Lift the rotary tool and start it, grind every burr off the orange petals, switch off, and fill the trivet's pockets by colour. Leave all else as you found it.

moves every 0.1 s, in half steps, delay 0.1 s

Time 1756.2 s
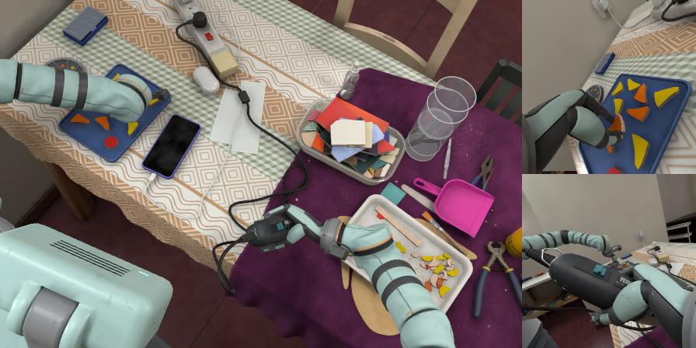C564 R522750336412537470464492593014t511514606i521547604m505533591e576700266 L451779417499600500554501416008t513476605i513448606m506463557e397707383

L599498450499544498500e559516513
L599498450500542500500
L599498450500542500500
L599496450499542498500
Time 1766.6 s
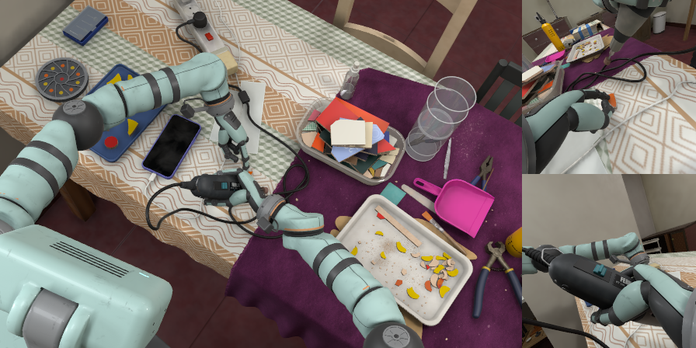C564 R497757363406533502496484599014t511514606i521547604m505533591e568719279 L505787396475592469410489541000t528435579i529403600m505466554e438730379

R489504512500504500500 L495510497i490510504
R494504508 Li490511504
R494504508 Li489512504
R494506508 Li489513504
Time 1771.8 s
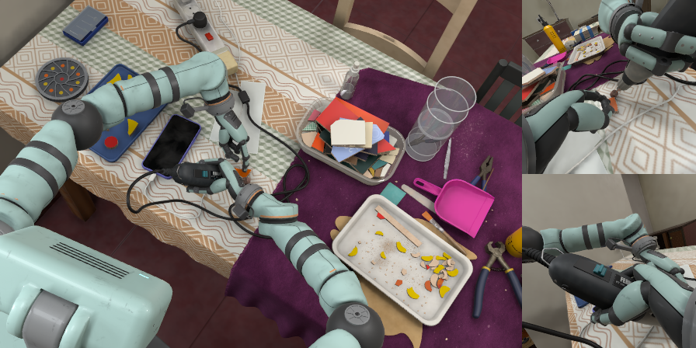C564 R489768374406533504499484599014t511514606i521547604m505533591e557729289 L505786395476592469409491541000t528435579i524410602m505466554e438730380

Li494517503
Li494516504
hold
Li494515503
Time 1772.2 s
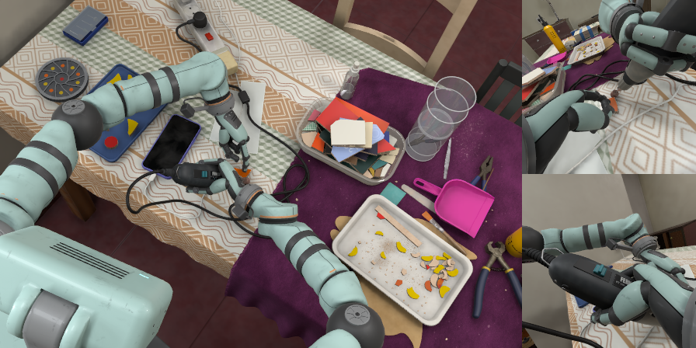C564 R489768373406533504499484599014t511514606i521547604m505533591e557729289 L505786395476592469409491541000t528435579i524410603m505466554e438730380

R497496500 Li494515503
hold
R500498500 Li494514503
hold
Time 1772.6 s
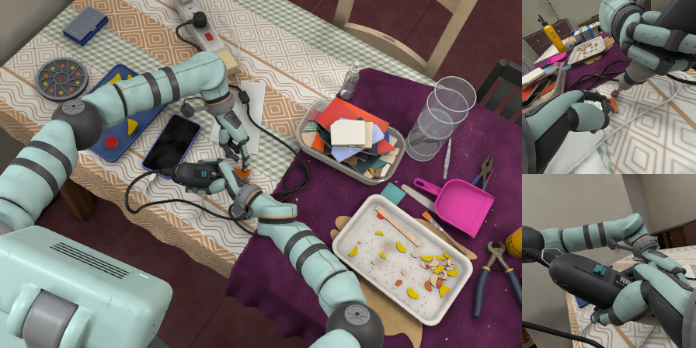C564 R488768373406533504499484599014t511514606i521547604m505533591e557729289 L505786395476592469409491541000t528435579i524410603m505466554e438730380

Li494513503
hold
hold
Li494512503
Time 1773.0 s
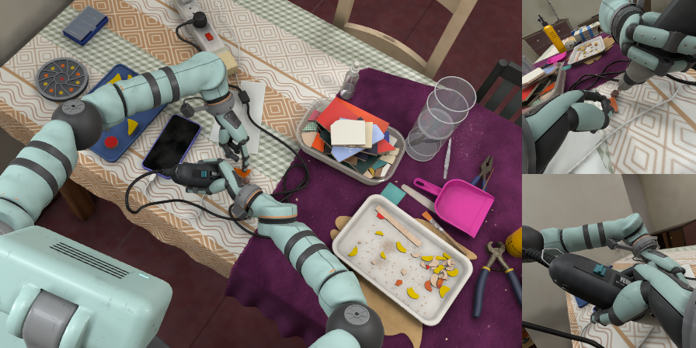C564 R488768374406533504499484599014t511514606i521547604m505533591e557729289 L505786395476592469409491541000t528435579i524410603m505466554e438730380

hold
hold
Li494511503
hold
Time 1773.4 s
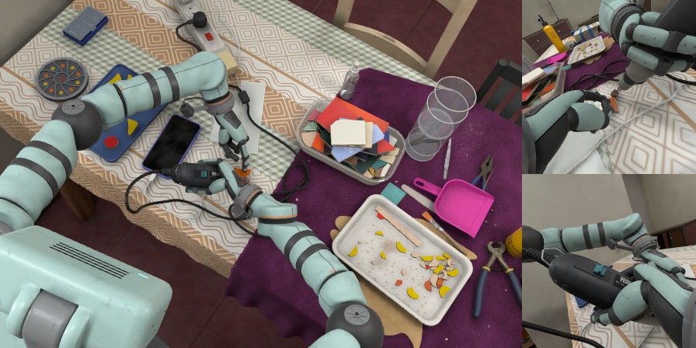C564 R488768374406533504499484599014t512514606i521547604m505533591e557729289 L505786395476592469409491541000t528435579i524409603m505466554e438730380

Li494511502
hold
hold
hold
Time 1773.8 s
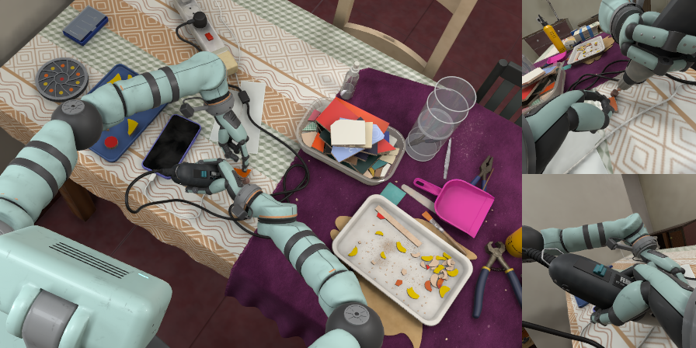C564 R488768374406533504499484599014t512514606i521547604m505533591e557729289 L505786395476592469409490541000t528435579i524409602m505466554e438730380

Li493512503
Li493511503
hold
Li493510503
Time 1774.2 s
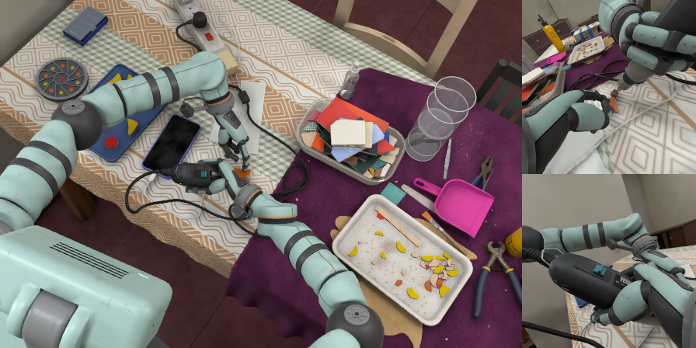C564 R488768374406533504499484599014t512514606i521547604m505533591e557729289 L505786395476592469409490541000t528435579i524409602m505466554e438730380

Li493511503
hold
R502496499
hold
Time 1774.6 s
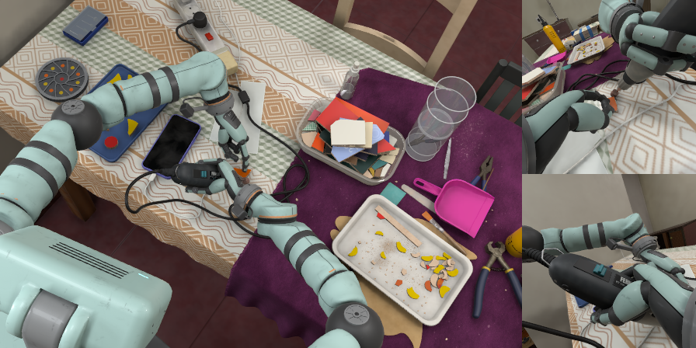C564 R488768374406533504499484599014t512514606i521547604m505533591e557729289 L505786395476592469409490541000t528435579i524408602m505466554e438730380

hold
hold
hold
Li493511504
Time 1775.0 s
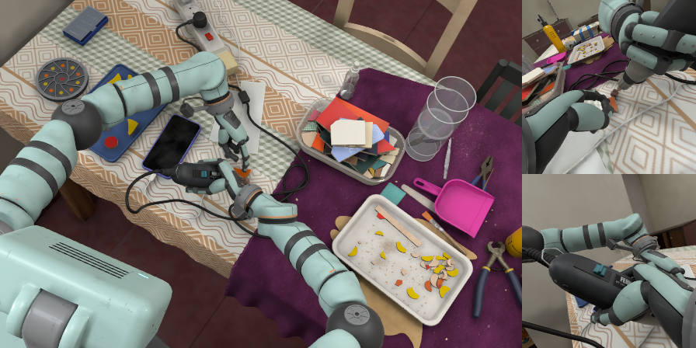C564 R488768373406533504499484599014t511514606i521547604m505533591e557729289 L505786395476592469409490541000t528435579i524408602m505466554e438730380

hold
Li493510503
hold
R503496500 Li493511503
